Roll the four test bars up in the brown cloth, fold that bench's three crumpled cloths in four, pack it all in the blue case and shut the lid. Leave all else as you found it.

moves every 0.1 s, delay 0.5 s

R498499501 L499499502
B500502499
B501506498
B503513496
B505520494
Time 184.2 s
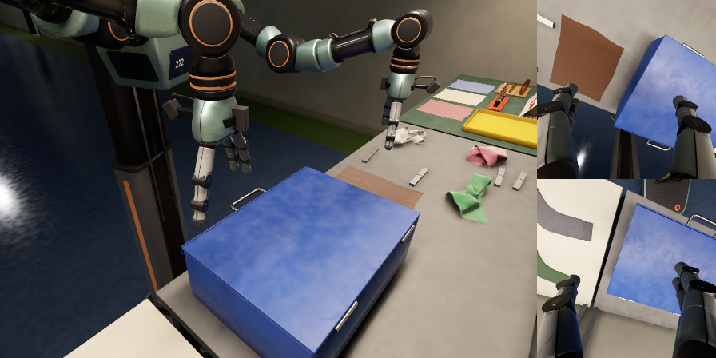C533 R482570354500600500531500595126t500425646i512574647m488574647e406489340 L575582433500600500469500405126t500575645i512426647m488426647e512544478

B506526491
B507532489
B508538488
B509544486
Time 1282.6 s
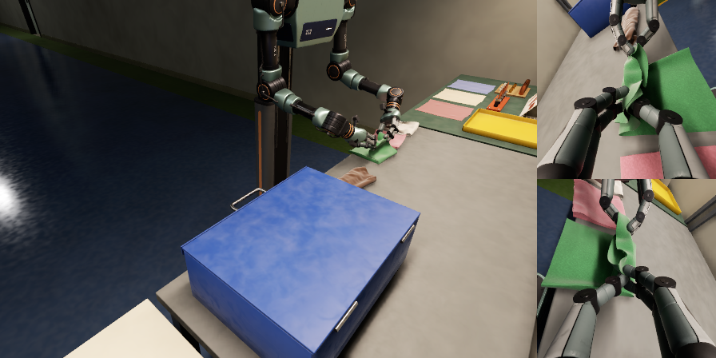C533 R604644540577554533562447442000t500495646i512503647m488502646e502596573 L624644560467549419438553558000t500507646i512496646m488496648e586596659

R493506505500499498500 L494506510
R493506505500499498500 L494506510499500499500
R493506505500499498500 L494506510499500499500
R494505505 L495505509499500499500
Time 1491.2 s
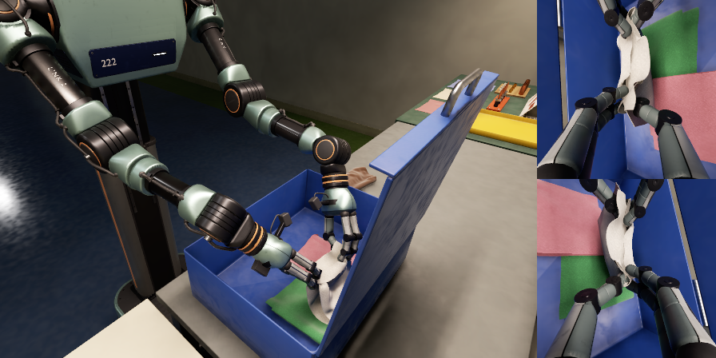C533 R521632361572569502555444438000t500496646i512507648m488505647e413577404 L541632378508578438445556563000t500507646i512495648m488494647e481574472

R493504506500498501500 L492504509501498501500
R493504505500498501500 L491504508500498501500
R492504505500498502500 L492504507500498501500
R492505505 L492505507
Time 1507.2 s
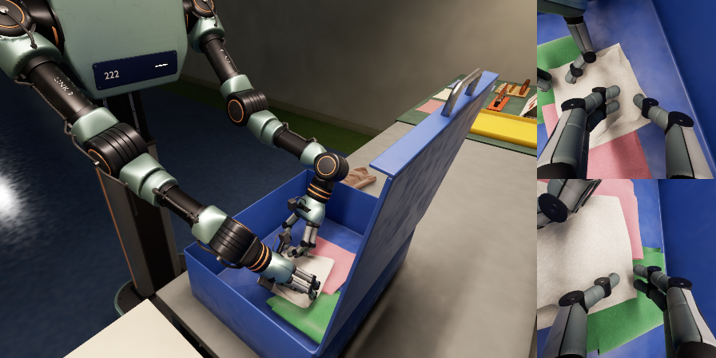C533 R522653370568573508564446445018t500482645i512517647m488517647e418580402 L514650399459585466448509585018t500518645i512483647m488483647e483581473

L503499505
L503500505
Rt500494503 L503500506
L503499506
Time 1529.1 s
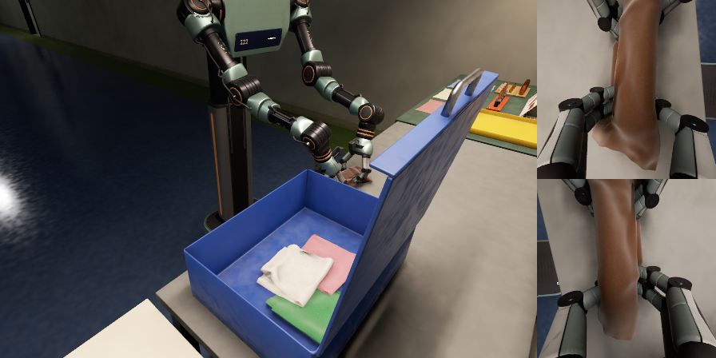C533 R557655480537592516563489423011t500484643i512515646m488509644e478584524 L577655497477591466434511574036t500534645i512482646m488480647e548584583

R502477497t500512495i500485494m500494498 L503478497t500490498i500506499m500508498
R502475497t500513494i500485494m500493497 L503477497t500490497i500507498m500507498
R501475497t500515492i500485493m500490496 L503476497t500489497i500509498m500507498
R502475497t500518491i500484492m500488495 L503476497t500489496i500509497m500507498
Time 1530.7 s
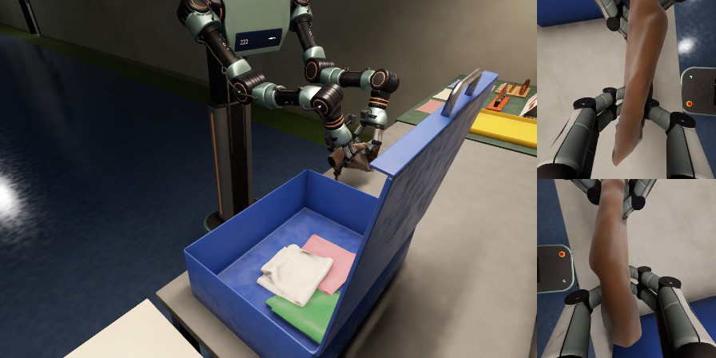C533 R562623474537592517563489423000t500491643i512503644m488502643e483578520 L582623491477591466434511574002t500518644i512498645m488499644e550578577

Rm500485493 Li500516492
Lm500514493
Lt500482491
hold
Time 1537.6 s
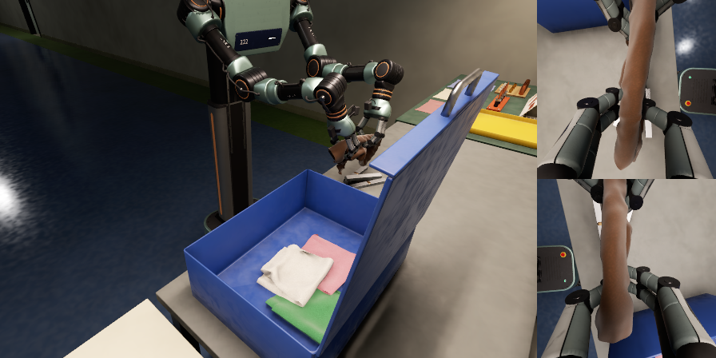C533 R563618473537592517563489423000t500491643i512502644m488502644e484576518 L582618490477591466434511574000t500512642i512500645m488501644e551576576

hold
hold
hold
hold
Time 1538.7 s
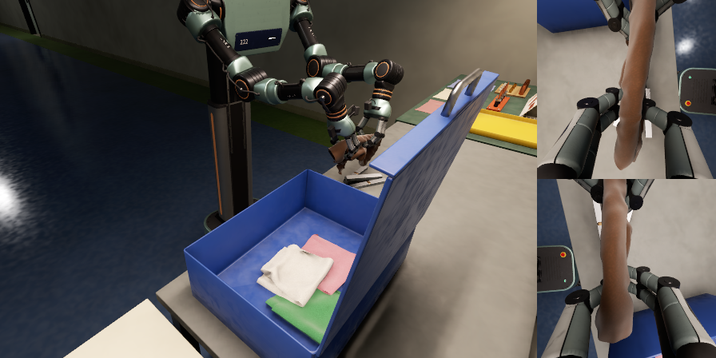C533 R563618473537592517563489423000t500491643i512502644m488502644e484576518 L582618490477591466434511574000t500512642i512500645m488501644e551576576

B500508502
B500508502
B500509502
B501510503
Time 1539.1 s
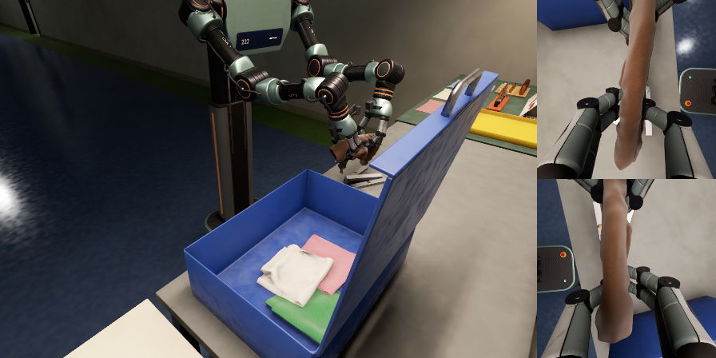C533 R565618475536592517563489423000t500491643i512502644m488502644e486576520 L584618492477591466434511574000t500512642i512500645m488501644e553576577

B501511503
B500511503
B500511503
B500511503
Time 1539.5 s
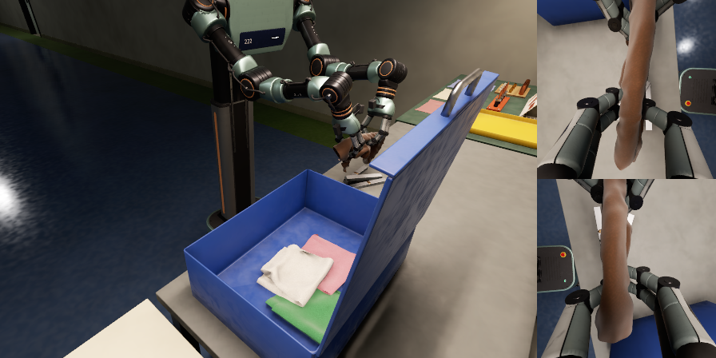C533 R568618478536592517563489423000t500491643i512502644m488502644e489576522 L588618495478591466433511574000t500512642i512500645m488501644e556576580

B500511503
B500511503
B500510502
B500509502
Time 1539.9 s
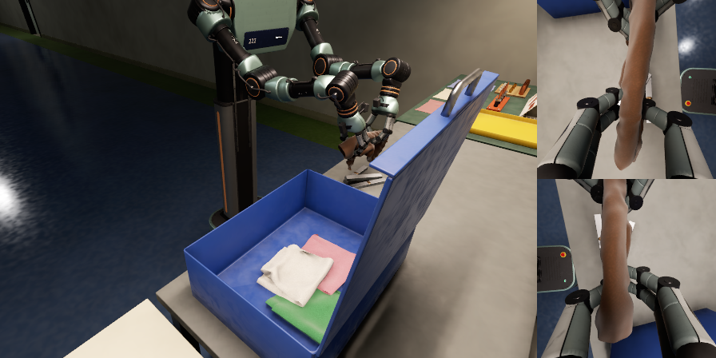C533 R573618481536592518564489424000t500491643i512502644m488502644e493576525 L592618499478591466433511573000t500512642i512500645m488501644e560576584

B500509502
B501509503
B501508502
B500506502
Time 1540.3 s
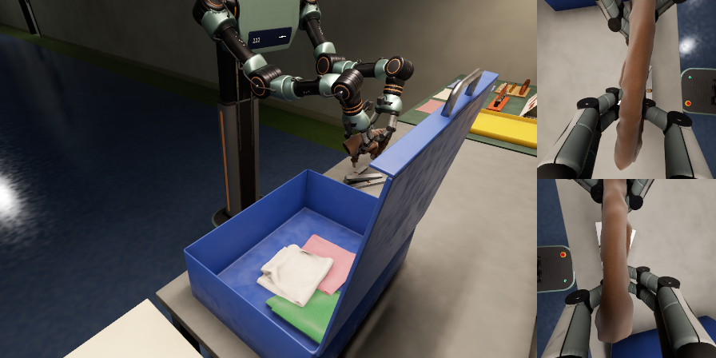C533 R577618485536592518565489425000t500491643i512502644m488502644e498576528 L597618503478591466432511573000t500512642i512500645m488501644e563576587

B500505501
B500505501
B500504501
hold
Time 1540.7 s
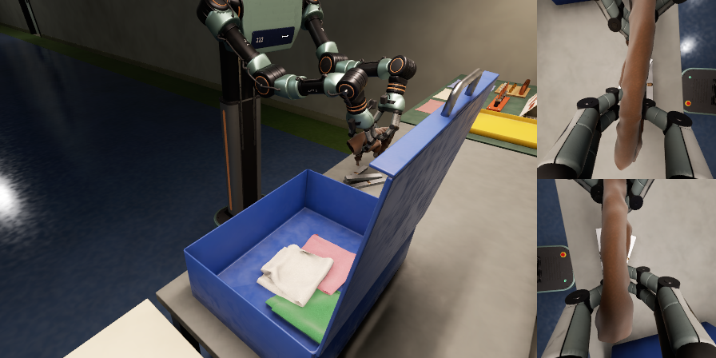C533 R581618488536592518565489425000t500491643i512502644m488502644e501576531 L600618506478591466432511572000t500512642i512500645m488501644e566576590

B500501500
hold
B500502500
B500503501
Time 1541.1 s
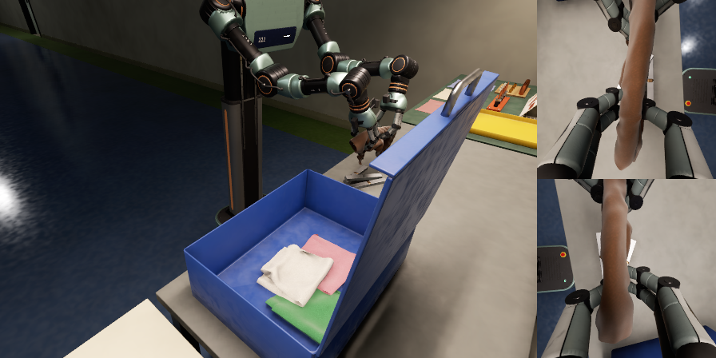C533 R583618490536592518565489425000t500491643i512502644m488502644e503576532 L602618507479591465431511572000t500512642i512500645m488501644e568576592

B500504501
B500505502
B500506502
B500507502
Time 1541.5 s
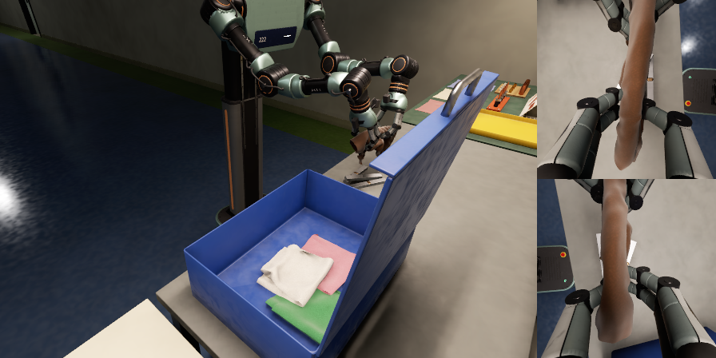C533 R583618490536592518566489425000t500491643i512502644m488502644e503576532 L602618508479591466431511572000t500512642i512500645m488501644e568576592

B500508502
B501509502
B501509502
B500510502
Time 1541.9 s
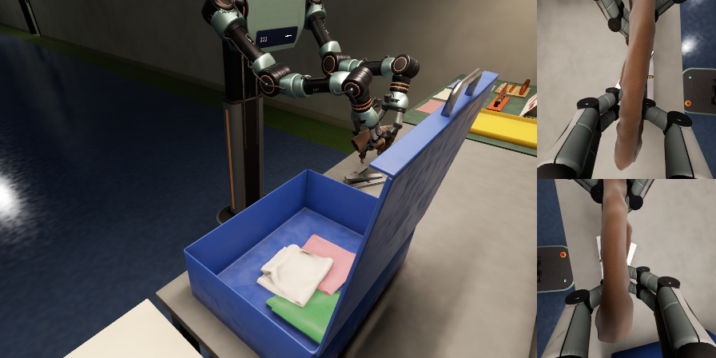C533 R585618492536592518566489426000t500491643i512502644m488502644e505576534 L604618510479591465431511572000t500512642i512500645m488501644e570576594

B500510503
B500511503
B500511503
B500511503
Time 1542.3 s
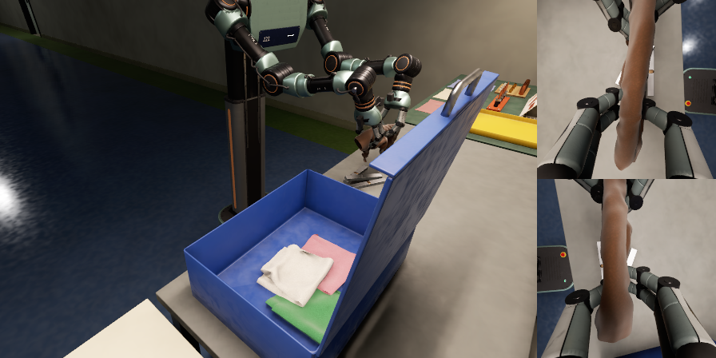C533 R589618495536592519566489426000t500491643i512502644m488502644e508576536 L608618513479591465431511571000t500512642i512500645m488501644e573576597

B500511503
B500511503
B500510502
B501509502
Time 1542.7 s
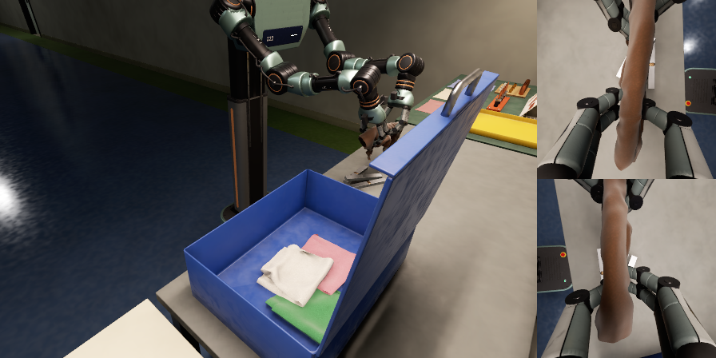C533 R593618499536592519567489426000t500491643i512502644m488502644e512576540 L612618517479591465430511571000t500512642i512500645m488501644e576576601

B501509502
B500509502
B500508502
B500507502
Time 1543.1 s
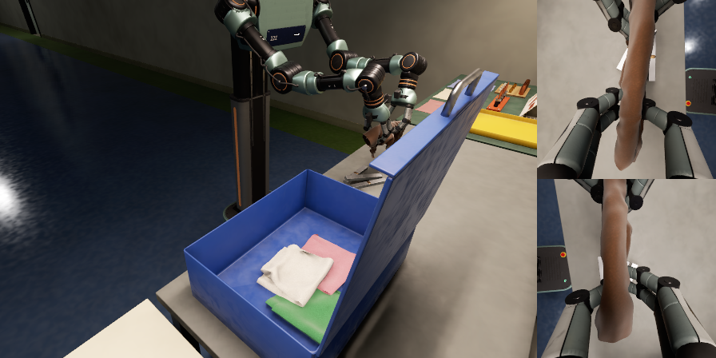C533 R598618503535592519567489427000t500491643i512502644m488502644e516576543 L616618521479591465429511570000t500512642i512500645m488501644e580576604

B500505502
B500504501
B500503501
hold
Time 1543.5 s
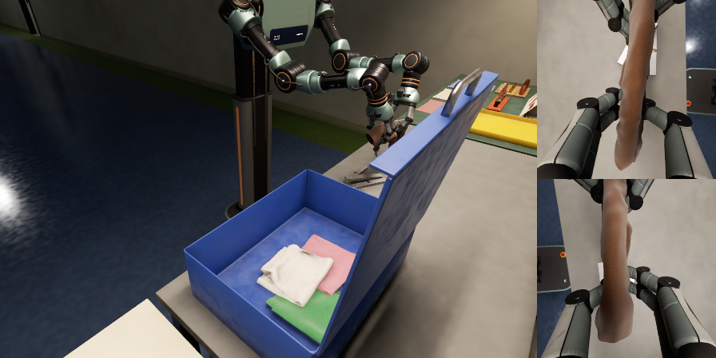C533 R601618506535592519568489427000t500491643i512502644m488502644e519576545 L620618524480591465429511570000t500512642i512500645m488501644e583576607

hold
B500501500
B500502500
B500503500
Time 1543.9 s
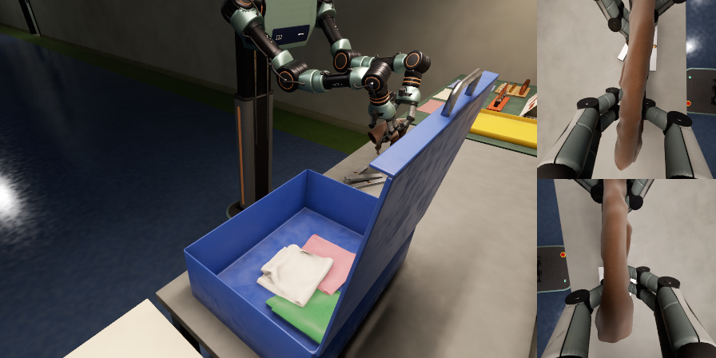C533 R603618508535592519568489428000t500491643i512502644m488502644e521576547 L621618526480591465429511569000t500512642i512500645m488501644e584576609

B500504501
B500505502
B500506502
B500507502
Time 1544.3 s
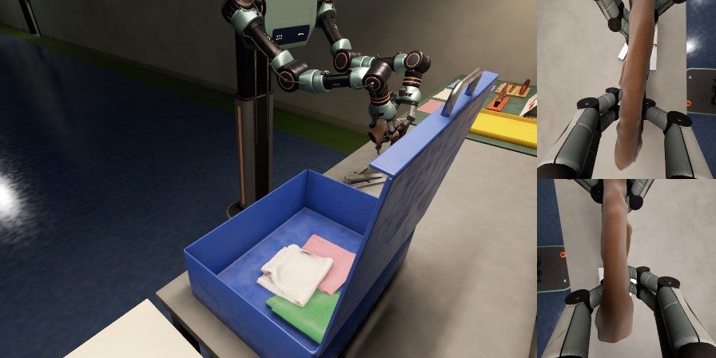C533 R603618508535592520568489428000t500491643i512502644m488502644e521576547 L622618526480591465429511569000t500512642i512500645m488501644e584576609

B501508502
B501509502
B500510502
B500510502
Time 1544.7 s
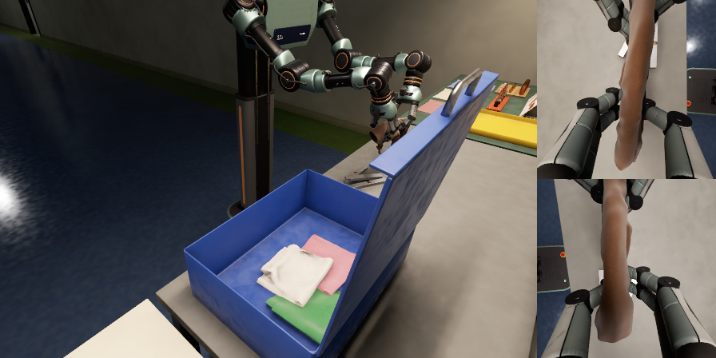C533 R605618510535592520569489428000t500491643i512502644m488502644e523576549 L623618528480591465428511569000t500512642i512500645m488501644e586576611

B500510503
B500511503
B500511503
B500511503
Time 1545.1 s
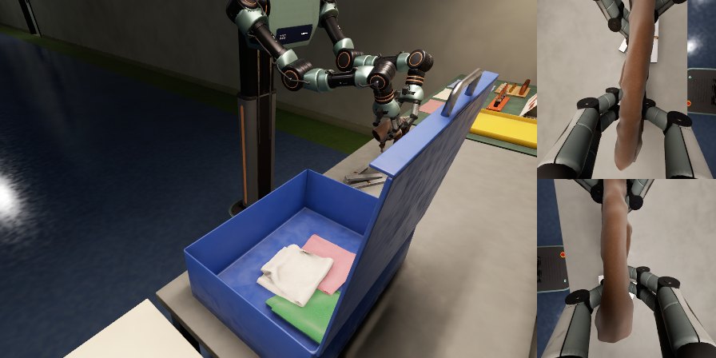C533 R609618513535592520569489428000t500491643i512502644m488502644e526576551 L627618531480591465428511569000t500512642i512500645m488501644e589576614

B500511503
B500511503
B501510502
B501510502
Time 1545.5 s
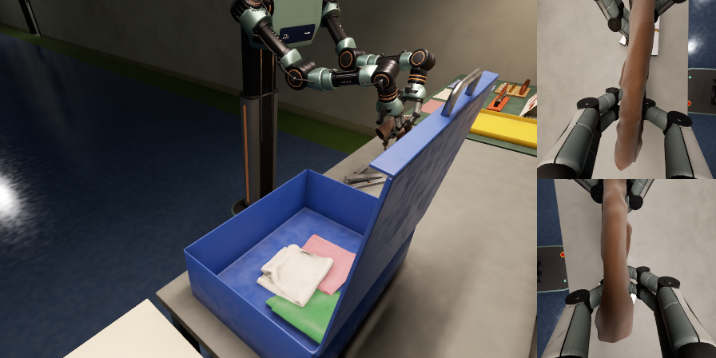C533 R613618517535592520570489429000t500491643i512502644m488502644e530576554 L631618535481591464428511568000t500512642i512500645m488501644e592576618

B500510502
B500509503
B500508502
B500507502
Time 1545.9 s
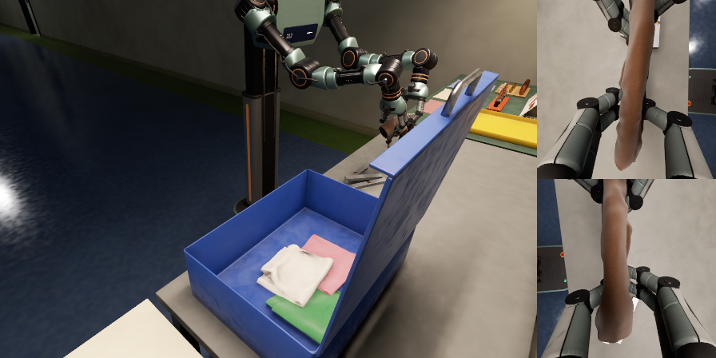C533 R617618521535592520570489430000t500491643i512502644m488502644e534576558 L635618540481591464427511567000t500512642i512500645m488501644e595576622

B500506501
B500504501
B500503501
B500503501
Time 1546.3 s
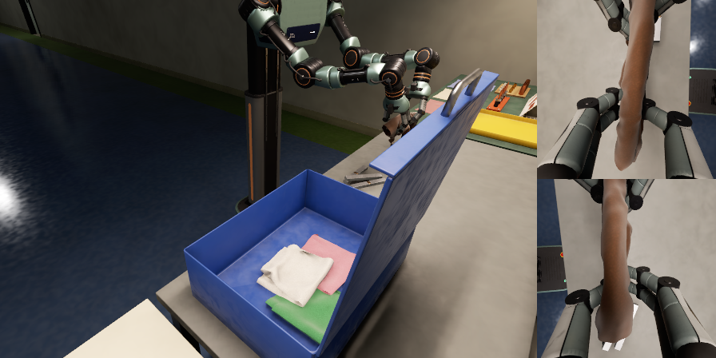C533 R621618524535592521571489430000t500491643i512502644m488502644e538576561 L638618543481591464426511567000t500512642i512500645m488501644e598576625

hold
hold
B500501500
B500502501
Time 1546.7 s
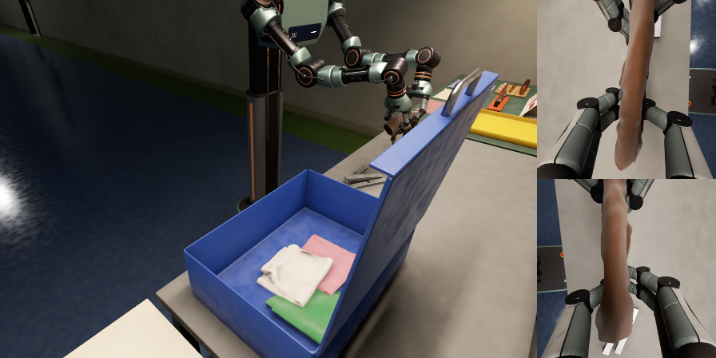C533 R622618526534592521571489430000t500491643i512502644m488502644e539576562 L640618545481591464426511567000t500512642i512500645m488501644e600576627

B500503501
B500504501
B500506501
B500507502
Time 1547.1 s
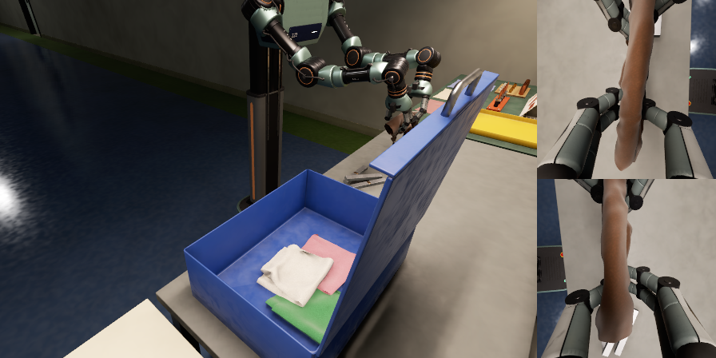C533 R623618527534592521571489430000t500491643i512502644m488502644e540576563 L641618545481591464426511567000t500512642i512500645m488501644e600576627

B500508502
B501508502
B501509502
B500510503
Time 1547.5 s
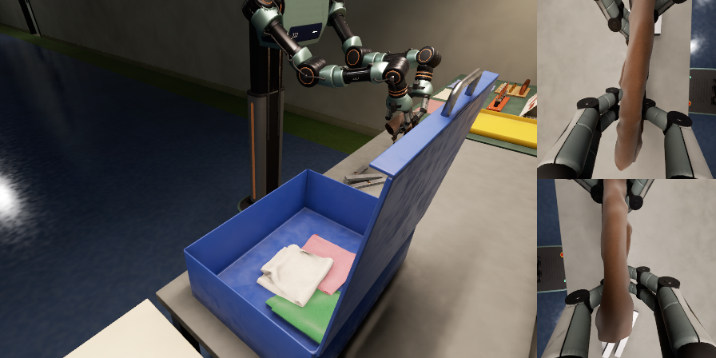C533 R624618528534592521571489431000t500491643i512502644m488502644e541576564 L642618547481591464426511566000t500512642i512500645m488501644e601576628

B500510503
B500510503
B500511503
B500511503
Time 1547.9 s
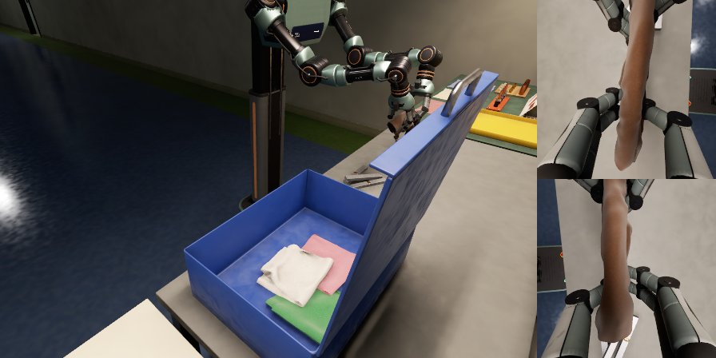C533 R628618531534592521572489431000t500491643i512502644m488502644e544576566 L645618550482591464426511566000t500512642i512500645m488501644e604576631

B500511502
B500511502
B500511503
B501510503
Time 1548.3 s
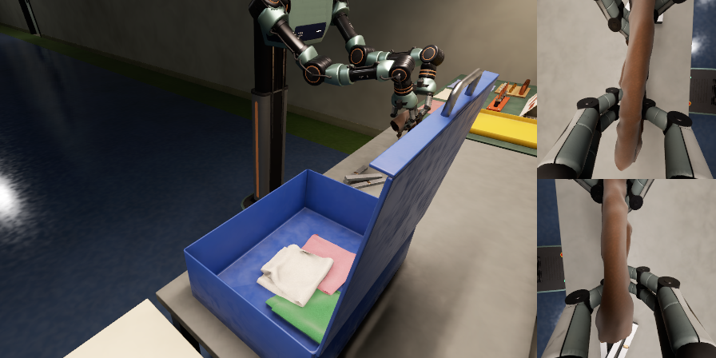C533 R632618535534592521572489432000t500491643i512502644m488502644e548576570 L649618555482591464425511565000t500512642i512500645m488501644e607576635

B501510503
B500509502
B500508502
B500507502
